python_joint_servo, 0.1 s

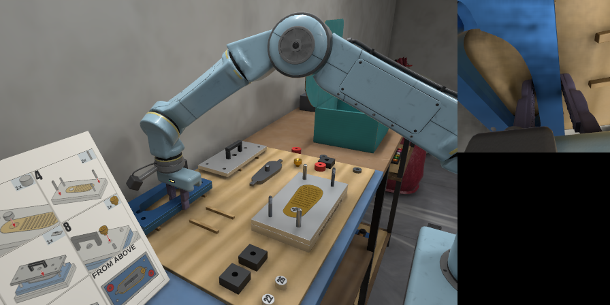R joints -7 55 10 71 -27 65 91, 684 132 33, -1 0 -100, -100 1 1, 30. Torso joints 515. Camera 194 570 432, 54 -74 -40, -82 -57 -5
arm.servo_j([-0.119, 0.955, 0.169, 1.242, -0.470, 1.128, 1.582])
arm.gripper.move(0.030)
torso.move(0.515)

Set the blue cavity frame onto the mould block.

arm.servo_j([-0.120, 0.954, 0.169, 1.244, -0.469, 1.127, 1.584])
arm.gripper.move(0.019)
